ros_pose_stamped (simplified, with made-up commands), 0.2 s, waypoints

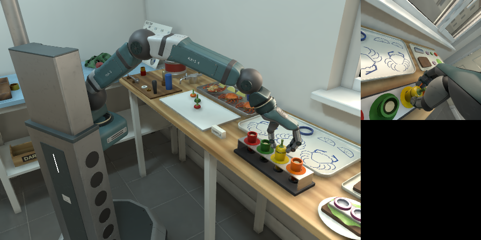R 167 -715 103, 0 0 -100, 13 -99 0, 28, tips 15 24 124, 24 67 125, 6 67 125. Base. Camera -632 -863 605, 74 48 -46, 53 -85 -4
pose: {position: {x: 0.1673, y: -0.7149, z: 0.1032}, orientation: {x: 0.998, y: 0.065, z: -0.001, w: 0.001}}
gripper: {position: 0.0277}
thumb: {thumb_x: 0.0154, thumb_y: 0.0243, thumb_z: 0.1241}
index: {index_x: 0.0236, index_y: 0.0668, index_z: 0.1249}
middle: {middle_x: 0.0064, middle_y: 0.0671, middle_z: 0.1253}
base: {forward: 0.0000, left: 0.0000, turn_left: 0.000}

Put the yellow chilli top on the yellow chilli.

pose: {position: {x: 0.1673, y: -0.7151, z: 0.0980}, orientation: {x: 0.998, y: 0.065, z: -0.001, w: 0.002}}
gripper: {position: 0.0129}
thumb: {thumb_x: 0.0153, thumb_y: 0.0282, thumb_z: 0.1235}
index: {index_x: 0.0233, index_y: 0.0654, index_z: 0.1245}
middle: {middle_x: 0.0064, middle_y: 0.0653, middle_z: 0.1247}
